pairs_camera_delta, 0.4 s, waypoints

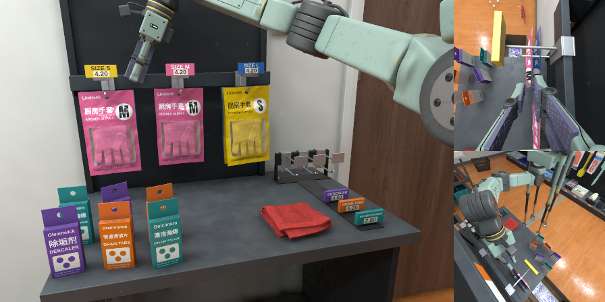R -227 -191 771, -41 89 19, -25 -31 92, 14. Base. Camera 1056, -2 -97 -26

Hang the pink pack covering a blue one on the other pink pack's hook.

position x=-4 y=+9 z=+2 rotation rx=-0.7 ry=+0.1 rz=-0.3 | base forward=+0 left=+0 turn_left=+0.0
